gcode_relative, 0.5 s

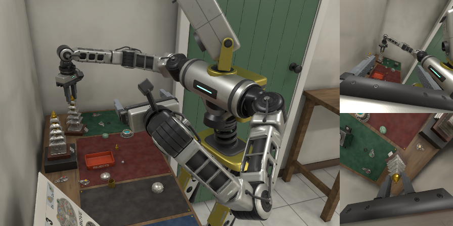R 395 -558 179, -2 0 -100, 87 50 -2, 28. L 420 88 441, -25 -97 -7, -96 24 12, 110. Base. Camera 763 656 750, -54 -70 -46, -81 59 6

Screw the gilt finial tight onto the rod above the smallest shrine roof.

T1 G91 G1 X-0.2 Y0.1 Z-1.1 A0.1 B0.0 C-0.8 S0.2
